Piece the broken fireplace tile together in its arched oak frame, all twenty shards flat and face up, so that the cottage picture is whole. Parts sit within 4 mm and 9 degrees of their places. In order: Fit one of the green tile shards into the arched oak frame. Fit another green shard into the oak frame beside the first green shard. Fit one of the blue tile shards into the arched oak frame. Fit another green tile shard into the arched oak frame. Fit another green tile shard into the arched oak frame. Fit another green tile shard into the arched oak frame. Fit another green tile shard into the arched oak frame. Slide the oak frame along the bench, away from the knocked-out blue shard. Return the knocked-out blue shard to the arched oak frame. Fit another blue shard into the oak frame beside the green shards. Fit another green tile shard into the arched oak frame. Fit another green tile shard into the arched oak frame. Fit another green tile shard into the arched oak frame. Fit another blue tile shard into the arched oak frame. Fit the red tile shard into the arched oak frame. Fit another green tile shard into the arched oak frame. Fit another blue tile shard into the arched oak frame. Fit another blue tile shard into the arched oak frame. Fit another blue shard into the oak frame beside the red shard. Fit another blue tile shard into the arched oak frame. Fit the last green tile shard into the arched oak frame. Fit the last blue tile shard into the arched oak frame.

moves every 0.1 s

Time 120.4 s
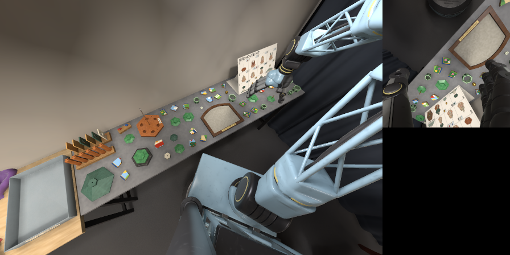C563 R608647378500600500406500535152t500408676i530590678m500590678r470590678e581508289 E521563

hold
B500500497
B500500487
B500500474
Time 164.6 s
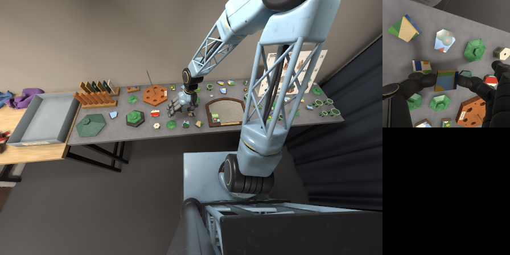C563 R490678375479598494405479476037t500469658i530601673m500530660r470601673e550516332 E498563

R567508514500505500500
R567509514499505500500
R568510514499505500500
R566510514500505500500
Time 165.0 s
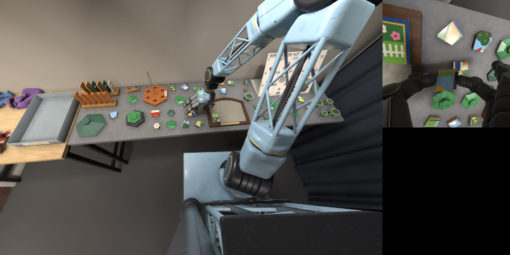C563 R517682381478597495404478483037t500469658i530601673m500530660r470601673e567517332 E498563

R559510512500505500500
R549511510500505500500
R532512507
R517511503500502499500
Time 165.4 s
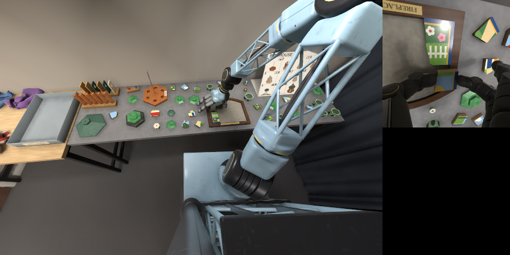C563 R538687385477597496403477489037t500469658i530601673m500530660r470601673e579521333 E498563

R505507501
hold
R500499500
hold
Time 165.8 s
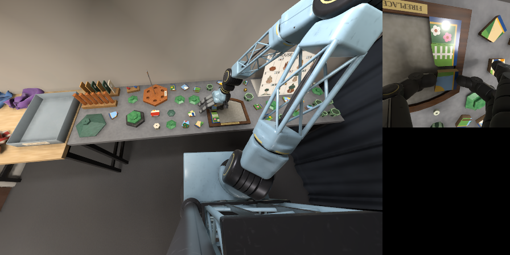C563 R539689385478597496403477490037t500469658i530601673m500530660r470601673e580522334 E498563

R500500500
R499502499
R498505499500500501500
R498506499
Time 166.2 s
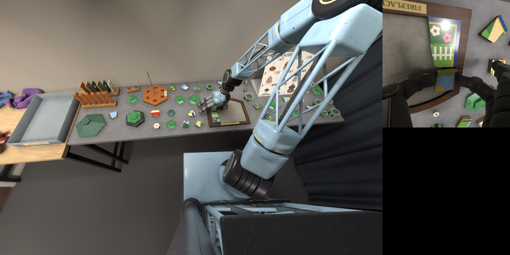C563 R539690385477597496403477490037t500469658i530601673m500530660r470601673e580522335 E498563

R499506500
R500505500
R500505500
R501505500
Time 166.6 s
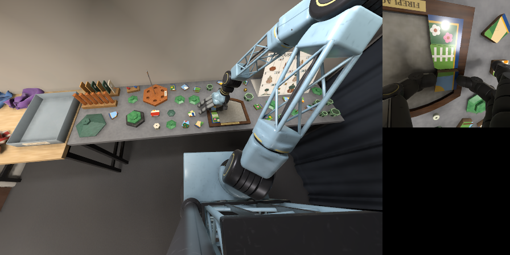C563 R539692385477597496403477490037t500469658i530601673m500530660r470601673e581524337 E498563

R500505500
hold
R499501499
hold
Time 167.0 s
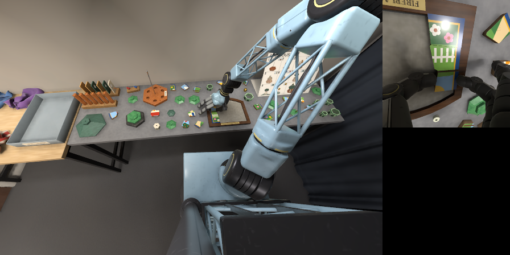C563 R539693385477597496403477490037t500469658i530601673m500530660r470601673e581525338 E498563

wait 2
R500500500t500502499m500497499
Rt500499500m500499500
Rm500501500
hold
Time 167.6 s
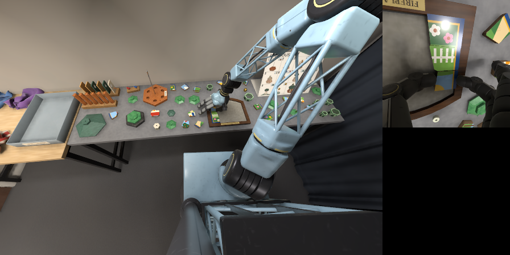C563 R539693385477597496403477490038t500469658i530601673m500530660r470601673e581525338 E498563

R500500500t500499500m500502500
Rt500498500m500502500
Rt500497500i500512493m500502500r500511493
Ri500515491r500516490
Ri500515490r500518488
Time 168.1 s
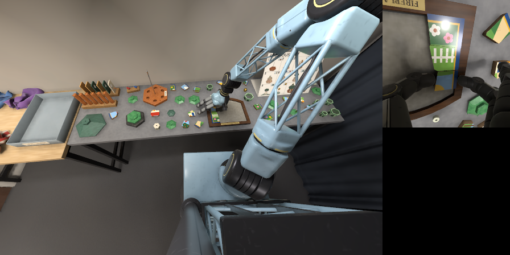C563 R539693385477597496403477490043t500466658i530612666m500532660r470613666e581525338 E498563

Ri500513491r500513490
R500498500i500509493r500508493
R500496500i500506495r500505496
R500491500i500503497
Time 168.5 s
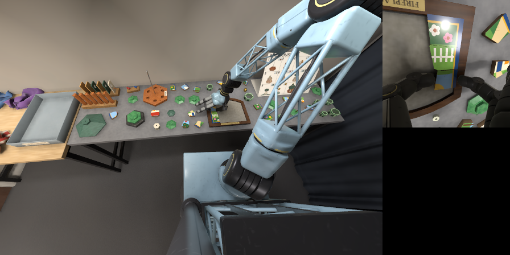C563 R539692385477597496403477490043t500466658i530623658m500532660r470624657e581525337 E498563

R500486500r500501499
R503487499t500497501m500503501
R507493499500499500500t500497502
R519499498500497499500r500504496e503497494
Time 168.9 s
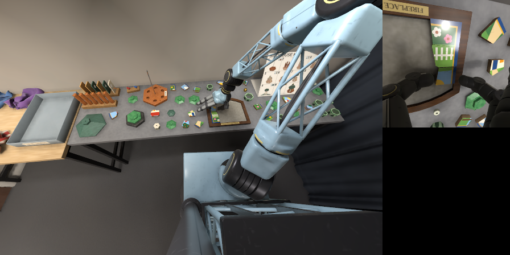C563 R540688385477597496403477489048t500464659i530624657m500535661r470621661e581522333 E498563

R536500497501496497500t500498501r500505496e508497491
R552499494501495496500e517497487
R563499493501494496500r500503497e523498485
R568500493501494496500e524499484
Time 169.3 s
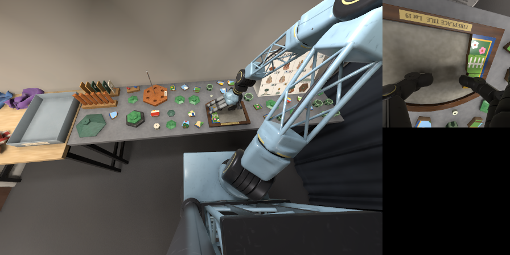C563 R562688383482598496404482481049t500462659i530624657m500535661r470625657e587521329 E498563

R570501492501494496500e524501484
R570501492501494496500
R570500493501494496500
R570500493501494496500
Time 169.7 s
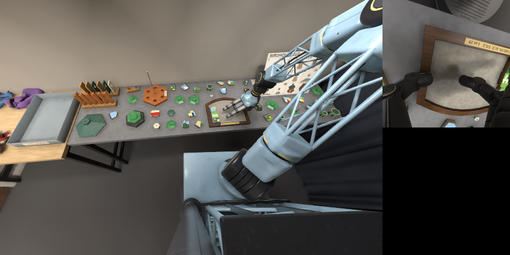C563 R591688379487599496405487472050t500462659i530624657m500535661r470625656e598522321 E498563

R570500492501494495500
R570500492501494495500
R569500493501494495500
R566500493501495496500
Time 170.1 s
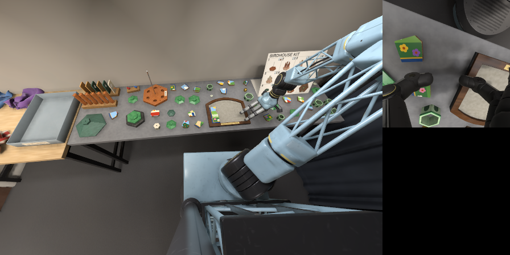C563 R620688376493600497407492464050t500462659i530624657m500535661r470625656e609524315 E498563

R560501493502495496500
R546500495502495496500
R528500497
R512500500500499498500
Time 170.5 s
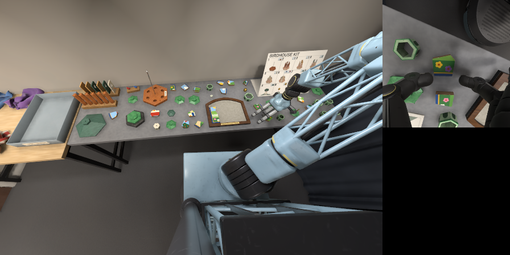C563 R637689374496600499409496458050t500462659i530624657m500535661r470625656e616526310 E498563

hold
hold
hold
hold
